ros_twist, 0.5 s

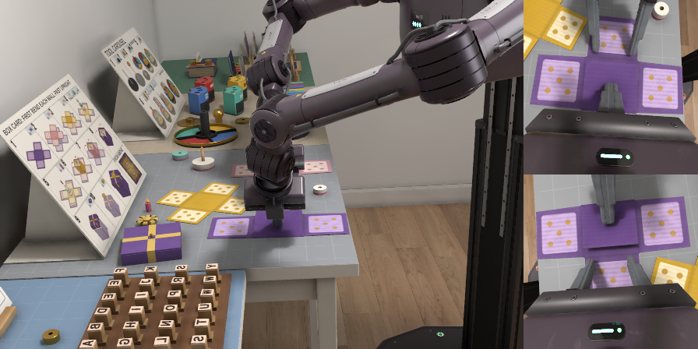R 428 -105 18, 23 47 -85, 90 -44 0, 55. L 467 -31 23, -25 -51 -82, -90 45 0, 0. Base. Camera 916 1004 568, -35 -86 -37, -91 40 -6

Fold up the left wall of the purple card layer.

right_twist: {linear: {x: 0.002, y: 0.002, z: -0.003}, angular: {x: 0.00, y: 0.00, z: 0.00}}
right_gripper: {position: 0.055}
left_twist: {linear: {x: 0.021, y: 0.043, z: 0.057}, angular: {x: 0.08, y: -0.43, z: -0.58}}
left_gripper: {position: 0.000}
cmd_vel: {linear: {x: 0.000, y: 0.000}, angular: {z: 0.000}}
